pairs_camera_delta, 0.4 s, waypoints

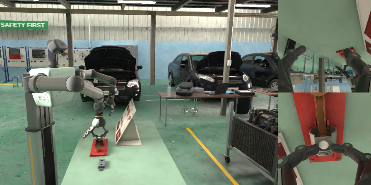R -288 322 1586, -3 98 19, -99 -1 -12, 18, tips 0 -19 129, 23 103 129, 0 17 130, -23 103 129. L -294 190 1972, -22 92 -34, 86 2 -50, 73, tips 0 46 145, 23 -99 132, 0 -45 147, -23 -100 132. Base. Camera 684, 0 -98 -19

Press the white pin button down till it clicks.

R: position x=+0 y=+6 z=+1 grip=+1 thumb thumb_x=+0 thumb_y=+0 thumb_z=+0 index index_x=+0 index_y=-1 index_z=+0 middle middle_x=+0 middle_y=+0 middle_z=+0 ring ring_x=+0 ring_y=-1 ring_z=+1 | L: position x=+0 y=+0 z=+0 grip=+1 thumb thumb_x=+0 thumb_y=-1 thumb_z=+0 index index_x=+0 index_y=-4 index_z=-4 middle middle_x=+0 middle_y=+0 middle_z=+0 ring ring_x=+0 ring_y=-4 ring_z=-4 | base forward=+0 left=+0 turn_left=+0.0
